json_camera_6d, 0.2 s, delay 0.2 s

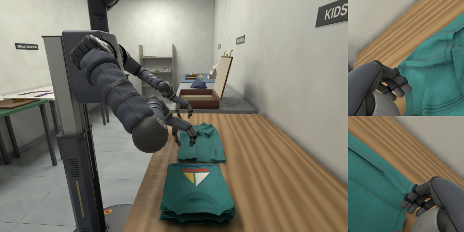R 49 117 869, 16 94 29, 99 -14 -10, 36, tips 15 22 124, 21 72 126, 4 72 125, -12 73 121, -28 75 110. L 66 4 1232, 15 95 28, -98 12 13, 36, tips 15 -21 124, 21 -73 125, 4 -73 125, -12 -73 122, -28 -75 109. Base. Camera 443, -2 -96 -29
{"right": {"position": [0.049, 0.117, 0.869], "rotation": [0.058, -0.298, 0.953, 0.985, -0.137, -0.103], "gripper": 0.036, "thumb": [0.015, 0.022, 0.124], "index": [0.021, 0.072, 0.126], "middle": [0.004, 0.072, 0.125], "ring": [-0.012, 0.073, 0.121], "little": [-0.028, 0.075, 0.110]}, "left": {"position": [0.066, 0.004, 1.232], "rotation": [-0.089, 0.292, -0.952, -0.984, 0.122, 0.129], "gripper": 0.036, "thumb": [0.015, -0.021, 0.124], "index": [0.021, -0.073, 0.125], "middle": [0.004, -0.073, 0.125], "ring": [-0.012, -0.073, 0.122], "little": [-0.028, -0.075, 0.109]}, "base": [0.000, 0.000, 0.000]}

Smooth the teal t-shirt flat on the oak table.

{"right": {"position": [0.030, 0.135, 0.868], "rotation": [0.091, -0.292, 0.952, 0.990, -0.073, -0.117], "gripper": 0.036, "thumb": [0.015, 0.021, 0.124], "index": [0.021, 0.072, 0.126], "middle": [0.004, 0.072, 0.125], "ring": [-0.012, 0.073, 0.121], "little": [-0.028, 0.075, 0.110]}, "left": {"position": [0.054, 0.019, 1.238], "rotation": [-0.089, 0.290, -0.953, -0.990, 0.083, 0.118], "gripper": 0.036, "thumb": [0.015, -0.021, 0.124], "index": [0.021, -0.073, 0.126], "middle": [0.004, -0.073, 0.125], "ring": [-0.012, -0.074, 0.122], "little": [-0.027, -0.075, 0.109]}, "base": [0.000, 0.000, 0.000]}
